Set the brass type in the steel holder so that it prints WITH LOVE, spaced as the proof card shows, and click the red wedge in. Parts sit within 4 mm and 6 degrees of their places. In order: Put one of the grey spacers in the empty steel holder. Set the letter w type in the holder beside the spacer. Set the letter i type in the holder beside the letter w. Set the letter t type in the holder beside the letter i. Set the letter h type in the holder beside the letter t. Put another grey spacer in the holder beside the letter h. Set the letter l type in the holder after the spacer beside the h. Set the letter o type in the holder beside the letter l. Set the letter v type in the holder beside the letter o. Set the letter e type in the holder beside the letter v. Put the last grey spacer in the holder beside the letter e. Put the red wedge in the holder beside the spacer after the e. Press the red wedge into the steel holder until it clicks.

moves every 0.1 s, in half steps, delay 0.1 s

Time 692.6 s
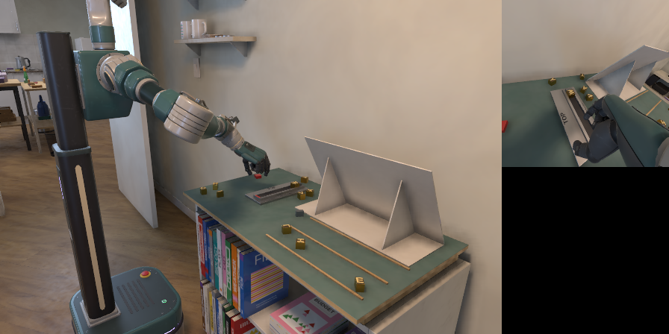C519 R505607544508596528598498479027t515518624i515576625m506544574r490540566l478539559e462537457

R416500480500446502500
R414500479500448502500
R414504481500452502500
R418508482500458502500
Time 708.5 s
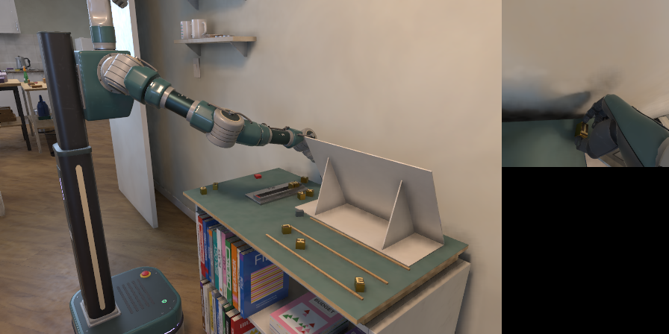C519 R578623547508600496600492501014t515526624i515569625m507543574r490540566l478539559e481555504

Rt500504500i499500500
Rt500502499i500497499
Rt500506498i501493498m500500499r500500499l501500499
Rt501510497i502488497m500500497r500500497l501500497
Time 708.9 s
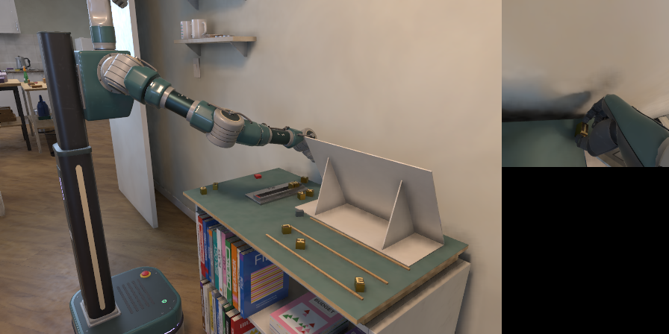C519 R578623547508600496600492501011t515529625i515568626m507543574r490540566l478539559e481555504

R496494501t501511497
R496482501m500500497r500500497l501500497
R493466503500502498500m500500497r500500497l501501498e505484487
R484448509500508500500m500500497l501501498
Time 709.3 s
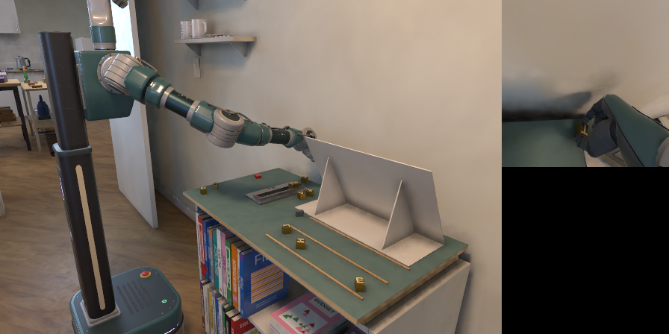C519 R578622547508600496600492501010t515529624i515566625m507543571r490540563l479539556e481555503

R469438521500518502500m500500497r500500497l500500498
R450452535500530502500
R436470547499540504500m500500497r500501497l500500498
R426486545501548504500
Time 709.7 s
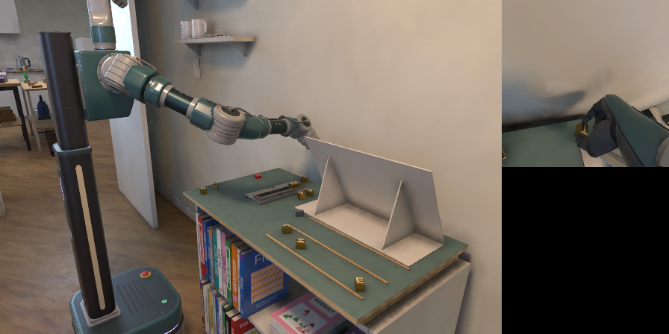C519 R572611551507600495599492489010t515530624i515566625m507543567r490540559l479540554e482552500

R422490534501552504500
R417494516501552506500m500501498r499501498l500501499
R416494500501552506500
R418494484503552505500e494512499
